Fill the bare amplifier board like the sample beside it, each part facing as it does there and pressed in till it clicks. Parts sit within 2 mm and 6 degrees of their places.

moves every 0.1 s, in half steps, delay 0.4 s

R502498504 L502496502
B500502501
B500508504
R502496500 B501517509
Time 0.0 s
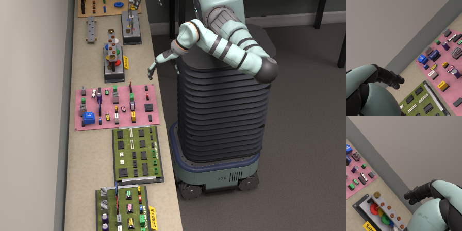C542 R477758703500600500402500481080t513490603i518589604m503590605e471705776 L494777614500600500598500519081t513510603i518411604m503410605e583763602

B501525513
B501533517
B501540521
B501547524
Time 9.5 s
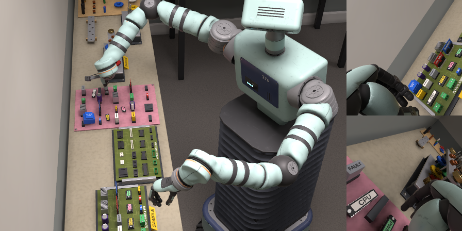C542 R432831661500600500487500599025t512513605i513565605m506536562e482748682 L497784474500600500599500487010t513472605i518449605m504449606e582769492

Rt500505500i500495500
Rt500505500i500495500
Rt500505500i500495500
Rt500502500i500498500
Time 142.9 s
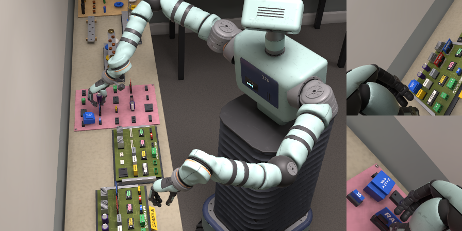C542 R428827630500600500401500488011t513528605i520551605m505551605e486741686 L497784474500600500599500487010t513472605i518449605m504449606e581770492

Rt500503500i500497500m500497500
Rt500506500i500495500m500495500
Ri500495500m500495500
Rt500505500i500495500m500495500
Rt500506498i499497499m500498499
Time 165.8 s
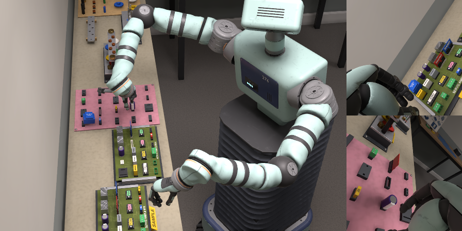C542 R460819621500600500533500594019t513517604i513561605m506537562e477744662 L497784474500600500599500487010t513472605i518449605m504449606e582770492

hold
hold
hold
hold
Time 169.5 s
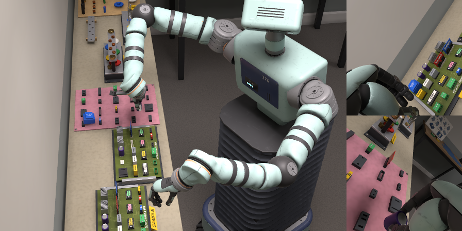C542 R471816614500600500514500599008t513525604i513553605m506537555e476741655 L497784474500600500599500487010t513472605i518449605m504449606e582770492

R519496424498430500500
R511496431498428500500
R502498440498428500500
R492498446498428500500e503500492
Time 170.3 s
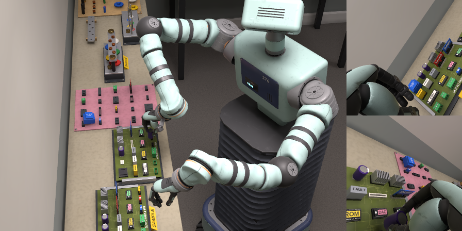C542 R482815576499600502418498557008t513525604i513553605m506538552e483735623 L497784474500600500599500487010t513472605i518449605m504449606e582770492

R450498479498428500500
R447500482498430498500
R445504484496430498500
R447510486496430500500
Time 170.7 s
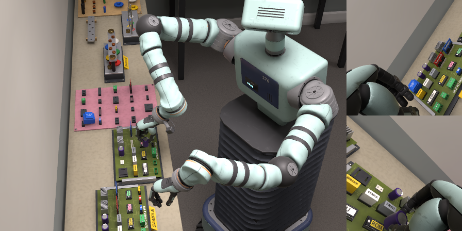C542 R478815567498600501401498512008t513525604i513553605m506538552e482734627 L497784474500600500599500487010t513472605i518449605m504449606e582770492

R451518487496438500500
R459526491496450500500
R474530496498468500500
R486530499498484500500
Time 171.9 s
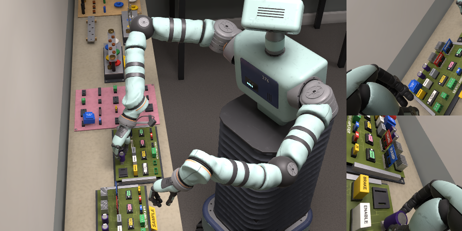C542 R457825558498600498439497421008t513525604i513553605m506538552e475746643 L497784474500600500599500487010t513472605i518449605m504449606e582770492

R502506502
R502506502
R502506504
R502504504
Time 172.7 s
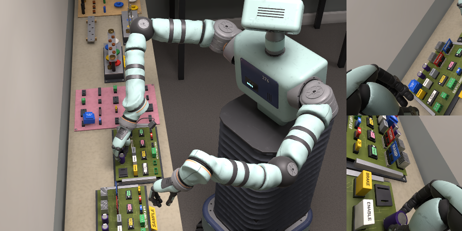C542 R457827558498600499439498421008t513525604i513554605m506538552e475747643 L497784474500600500599500487010t513472605i518449605m504449606e582770492

hold
hold
Rt500506499i501495499
Rt501500500i500499500
Rt500499500i500501500
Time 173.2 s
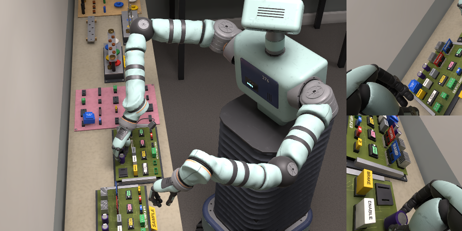C542 R457828558498600499439498421008t513525604i513554605m506538552e475747643 L497784474500600500599500487010t513472605i518449605m504449606e582770492

Rt500498500i500501500
Rt500498500i500502500
Rt500497500i500503500
hold
Rm500499503
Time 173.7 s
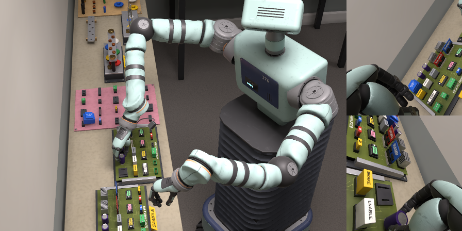C542 R457828558498600499439498421010t513523605i513555606m506538552e475747643 L497784474500600500599500487010t513472605i518449605m504449606e582770492

Rm500499505
hold
R502494500m499500505
R502488500m499500505
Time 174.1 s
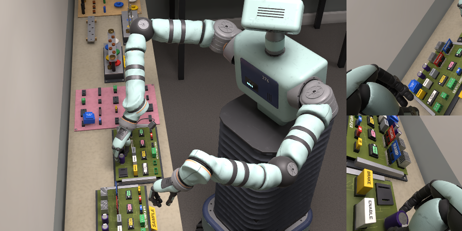C542 R457828558498600499439498421015t513521605i513558605m506538553e475747643 L497784474500600500599500487010t513472605i518449605m504449606e582770492

R502480502
R502470504
R502472502502500498500m500500502
R500484500502500496500
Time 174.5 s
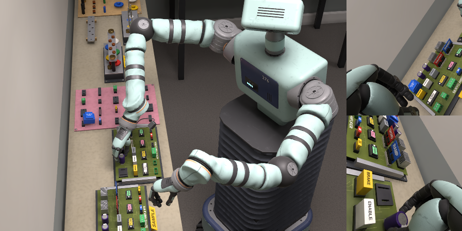C542 R457827558498600499439498421015t513520605i513559606m506537558e475747643 L497784474500600500599500487010t513472605i518449605m504449606e582770492

hold
R502498500500500498500
R502498500
hold
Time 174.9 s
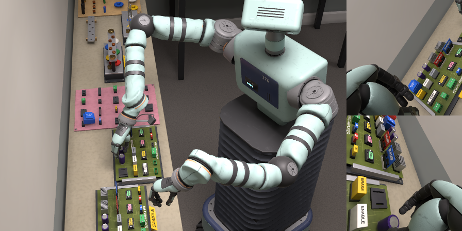C542 R457822558499600500439499421015t513520605i513559606m505537562e476744643 L497784474500600500599500487010t513472605i518449605m504449606e582770492

Rt500506500i500494500
hold
Ri500494500
Rt500505500i501494500
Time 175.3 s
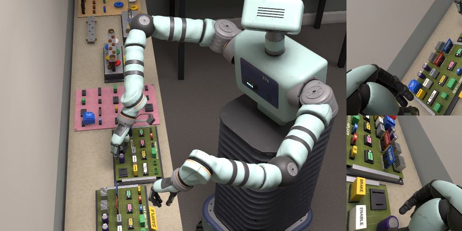C542 R457822558500600500439500421015t513520605i513559606m505537563e476744643 L497784474500600500599500487010t513472605i518449605m504449606e582770492

Rt500505500i501494500
Rt500503500i500497500
Rt500505498i500494498m500500499
Rt500502500i500499500m500500499
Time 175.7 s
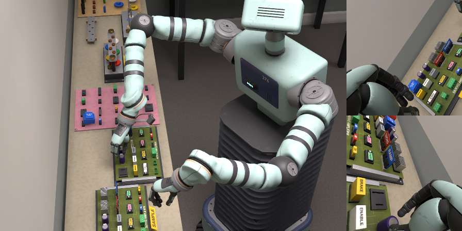C542 R457822558500600500439500421006t513526605i513553606m505537563e476744643 L497784474500600500599500487010t513472605i518449605m504449606e582770492

R502500502m501500500
R502504502m500500501
R502510502
R502514502
R502518504
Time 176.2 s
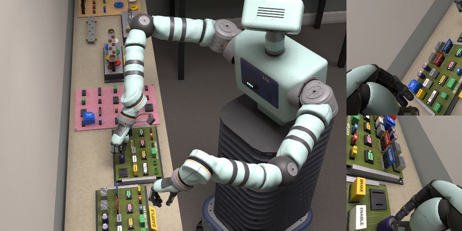C542 R457822558500600500439500421000t513531604i514546605m505537562e476744643 L497784474500600500599500487010t513472605i518449605m504449606e582770492

R502522504i500499499
R500524502
hold
Rt501502499
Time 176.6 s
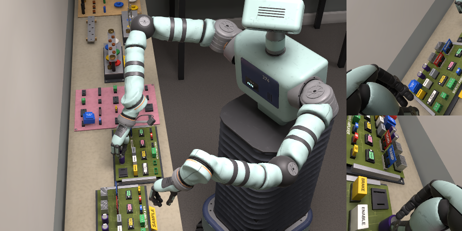C542 R457824558500600499439499421000t512530605i513548606m505537563e476745643 L497784474500600500599500487010t513472605i518449605m504449606e582770492

hold
hold
R502506504t501500499i500502500
R501492508t501498499i499504500
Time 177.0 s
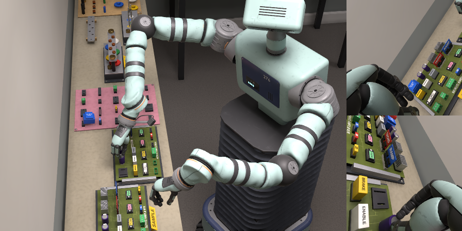C542 R457824558499600499439499421000t512530605i513548605m505537563e476745642 L497784474500600500599500487010t513472605i518449605m504449606e581770492

R490480523502504500500t501491500i499510500
R479470546500512500500t500491500i499511500
R469474570500518500500t500493501i500506500
R458484587500522500500
R450490594500524500500t500499500
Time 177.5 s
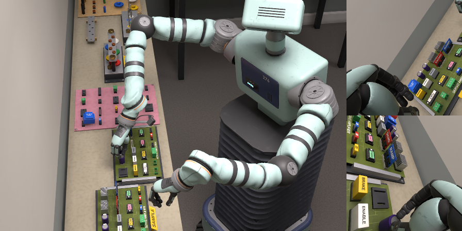C542 R457824558500600500439500421001t513529604i513549605m505537563e476745643 L497784474500600500599500487010t513472605i518449605m504449606e581770492

R448494594500524500500
R448496594500524500500
R450496594502526500500
R452498594502526500500e513498547
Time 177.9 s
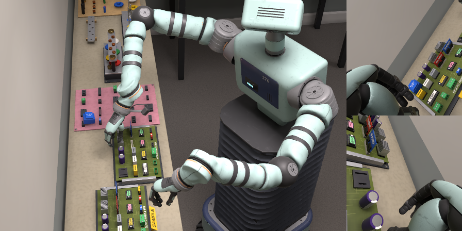C542 R449819572500600500429500429014t513520604i513558605m505537563e476741655 L497784474500600500599500487010t513472605i518449605m504449606e582770492

R450498594500524500500e515494541
R450498594500524502500e515500541
R450500592502526502500e513506535
R450500592502526500500e512502529
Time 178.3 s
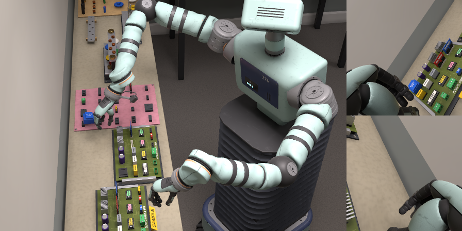C542 R438819593500600500417500444014t513521604i513558605m505537563e479741670 L497784474500600500599500487010t513472605i518449605m504449606e582770492

R452502592500524500500
R452506592500524500500
R454510587502524500500
R461514575502520502500
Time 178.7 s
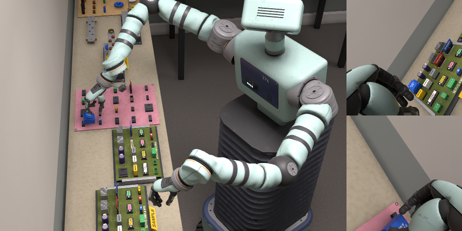C542 R426819614500600500408500461014t513521604i513558605m505537563e483741680 L497784474500600500599500487010t513472605i518449605m504449606e582770492

R468518560500516502500
R479520542500512502500
R490520525
R497512510502502500500
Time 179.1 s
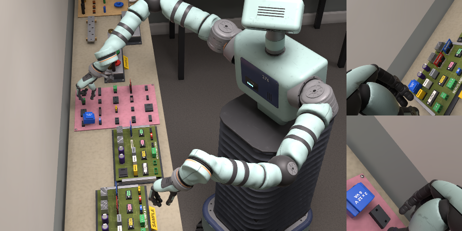C542 R416821634501600500402501478014t513521604i513558605m505537563e485742686 L497784474500600500599500487010t513472605i518449605m504449606e582770492

R502502502500502500500
hold
hold
hold
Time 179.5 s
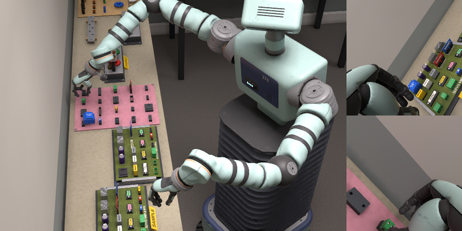C542 R410826644500600500401500487014t513521604i513558605m505537563e485744686 L497784474500600500599500487010t513472605i518449605m504449606e582770492

hold
R502508500
R502518500
R502522500
R502520500t500501500i500499500
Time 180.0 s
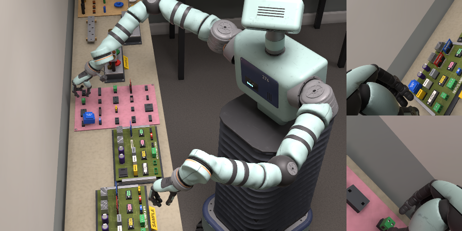C542 R410827644500600500401500488014t513521604i513558605m505537563e485745686 L497784474500600500599500487010t513472605i518449605m504449606e582770492

R504514500m500500499
R504506500t500506499i500495499m500500498
R502500500t500503500i500497500m500500499
Rt500504500i500497500
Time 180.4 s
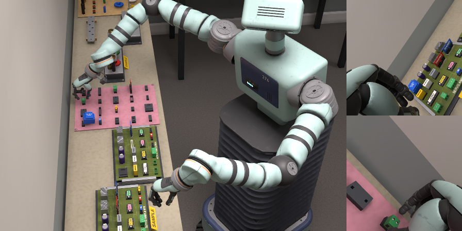C542 R410831644500600500401500487014t513521604i513558605m505537563e484746685 L497784474500600500599500487010t513472605i518449605m504449606e582770492

Rt500499501i500501501m500500501
Rt500501500i500499500
Rt500506498i501493498m500500499
Rt501512496i502487496m500500497
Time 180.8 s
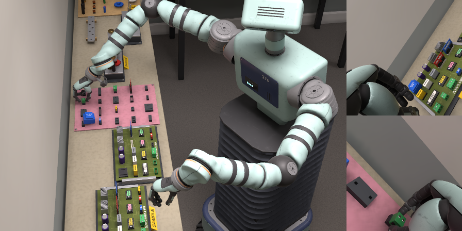C542 R410833644500600500401500487009t513524604i513555605m505537561e483748684 L497784474500600500599500487010t513472605i518449605m504449606e582770492

Rt501513496i502488496
R504494500i501490497m500500497
R504482500m500500497
R506468498
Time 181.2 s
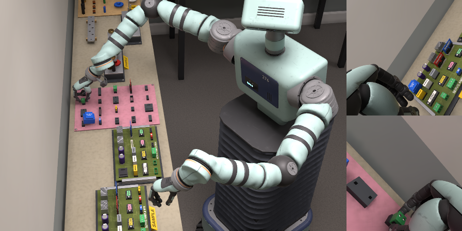C542 R410834644500600500401500487005t513526603i514551604m505537561e483748684 L497784474500600500599500487010t513472605i518449605m504449606e582770492

R519454483t501512496i502489496m500500497
R536446465
R552450446
R563460431t501512497m500500498
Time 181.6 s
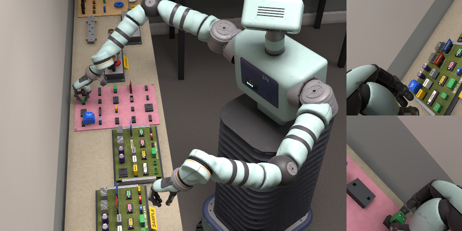C542 R410831644500600500401500488003t513528603i513551604m505537558e483747685 L497784474500600500599500487010t513472605i518449605m504449606e582770492

R569472425500500502500e495482480
R569480425
R571484425m500501499
R571488425
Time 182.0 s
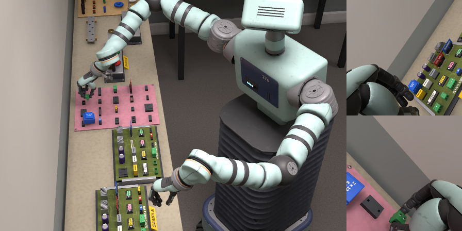C542 R418822635500600500401500488003t513528603i514551604m505537555e486743687 L497784474500600500599500487010t513472605i518449605m504449606e582770492

R571490425
R571492423
R571494423500500500500
R571496425500500502500
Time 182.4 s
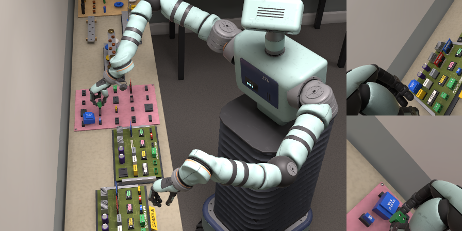C542 R433818618498600500401498488003t513528604i514551604m505537553e485739683 L497784474500600500599500487010t513472605i518449605m504449606e581770492

R571498425e482492419
R571500425
R573500423
R571502425
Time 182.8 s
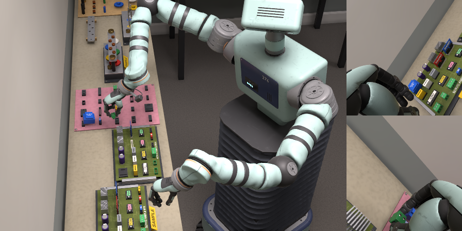C542 R446817603498600500401498488003t513528604i514551604m505538553e481738672 L497784474500600500599500487010t513472605i518449605m504449606e581770492

R569502425t503512496i501489496
R569504425500498502500
R569508427
R565512431
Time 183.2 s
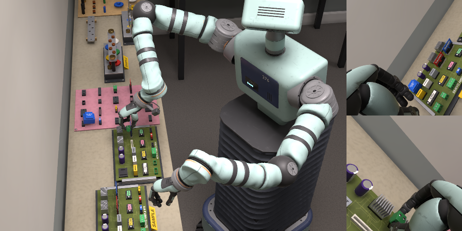C542 R463818584497600500401497488003t513528604i514551604m505538553e477737654 L497784474500600500599500487010t513472605i518449605m504449606e582770492

R558516442498500500500
R545522455
R528524470
R515524485
